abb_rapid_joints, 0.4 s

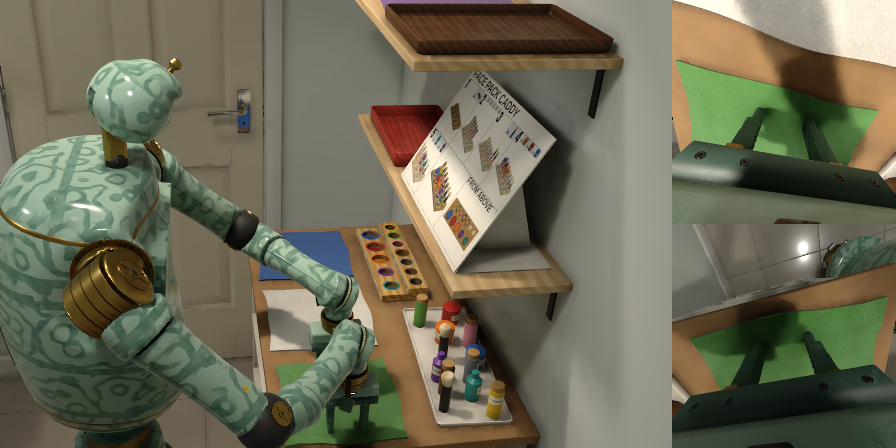R joints 48 15 -66 79 78 -105 -1, 455 -68 796, 0 2 -100, -100 1 0, 54. L joints 48 19 -66 81 79 -106 -3, 458 104 796, 1 2 -100, 100 -1 1, 54. Torso joints 373. Base. Camera 207 -1211 1896, 16 86 -48, 99 -16 4
T_ROB_R: MoveAbsJ [48.5,14.8,-66.4,78.7,78.1,-104.9,-1.4], vmax, fine, tool0;
T_ROB_R: g_MoveTo 53.9;
T_ROB_L: MoveAbsJ [48.2,19.0,-65.8,81.1,78.7,-106.3,-3.1], vmax, fine, tool0;
T_ROB_L: g_MoveTo 54.0;
Set_torso [373.0];
Set_base [0.0,0.0,0.0];

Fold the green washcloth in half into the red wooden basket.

T_ROB_R: MoveAbsJ [48.4,14.6,-66.5,78.0,77.7,-104.4,-1.9], vmax, fine, tool0;
T_ROB_R: g_MoveTo 48.9;
T_ROB_L: MoveAbsJ [48.3,18.8,-65.8,80.5,79.1,-106.4,-3.4], vmax, fine, tool0;
T_ROB_L: g_MoveTo 49.1;
